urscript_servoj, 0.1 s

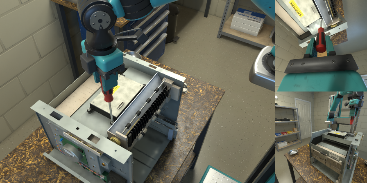R joints -50 41 67 0 72 157, 593 332 495, 0 0 -100, -95 30 0, 27. Torso joints 904. Camera 278 664 941, 38 -57 -73, -83 -55 0
servoj([-0.8723, 0.7183, 1.1634, 0.0028, 1.2610, 2.7427])
rq_move(183)
set_torso([0.904])

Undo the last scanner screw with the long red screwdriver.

servoj([-0.8719, 0.7219, 1.1667, 0.0003, 1.2549, 2.7453])
rq_move(209)
